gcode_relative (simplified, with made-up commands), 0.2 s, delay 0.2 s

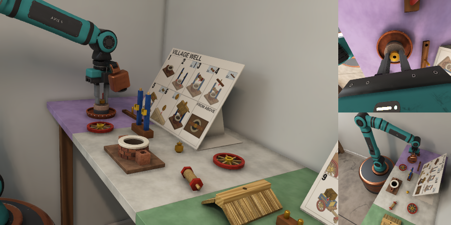R 505 15 60, 0 0 -100, 100 -1 0, 24. Camera -79 -1075 396, 62 73 -29, 77 -63 8

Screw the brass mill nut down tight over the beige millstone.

G91 G1 X0.0 Y0.0 Z0.0 A0.0 B0.0 C-23.8 S0.0
